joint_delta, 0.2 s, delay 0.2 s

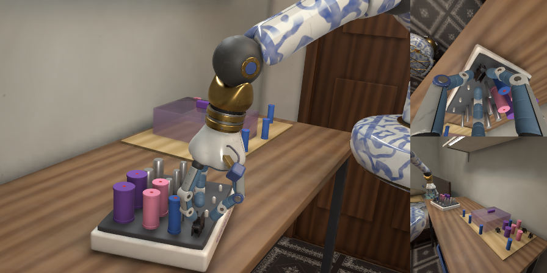R joints -75 62 -22 60 14 56 43, 355 558 94, 15 2 -99, 96 25 15, 33, tips 0 -19 146, 23 12 146, -26 13 147. Torso joints 543. Base. Camera 36 1164 445, 45 -84 -31, -87 -49 6

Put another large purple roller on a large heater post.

R523429516542475526398521t500485500i508505500m494505500 B500500500
